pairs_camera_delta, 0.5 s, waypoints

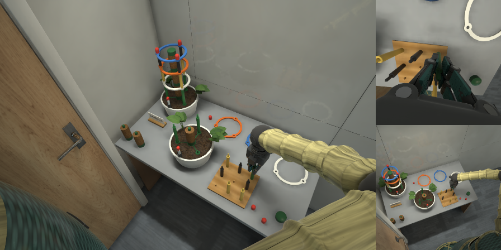R 296 189 1019, 10 63 77, 72 49 -50, 11. Base. Camera 1051, -10 -63 -77

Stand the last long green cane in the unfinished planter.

position x=-5 y=-33 z=-39 grip=-11
